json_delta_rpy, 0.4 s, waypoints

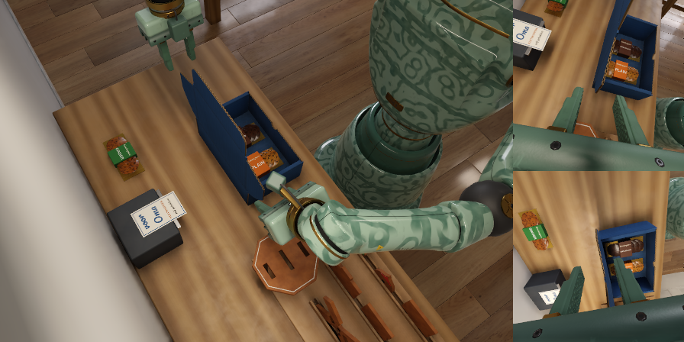R 621 -248 1099, 1 13 -99, -100 4 0, 40. L 639 87 1042, -4 -66 -75, -100 1 4, 40. Base. Camera 871 312 1793, -29 -34 -89, -80 59 3

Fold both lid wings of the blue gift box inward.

{"right": {"position": {"x": 0.9, "y": -2.8, "z": -21.1}, "rotation": {"roll": 0.0, "pitch": 0.0, "yaw": -1.0}}, "left": {"position": {"x": 4.8, "y": -7.6, "z": -6.9}, "rotation": {"roll": -1.3, "pitch": -2.1, "yaw": -3.5}}, "base": {"forward": 0.0, "left": -0.1, "turn_left": 0.0}}
